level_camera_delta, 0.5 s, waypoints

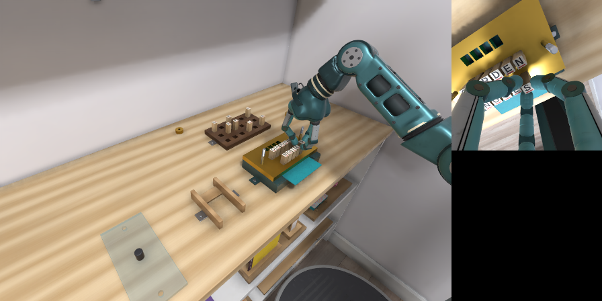R 220 376 511, 7 100 4, 94 -5 -33, 13, tips 0 -15 152, 13 7 152, -12 7 152. Base. Camera 1261, 2 63 78, 100 -2 0

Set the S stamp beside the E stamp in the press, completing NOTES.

R500506500500500500504t500498500i503501500m498502500 B500500500
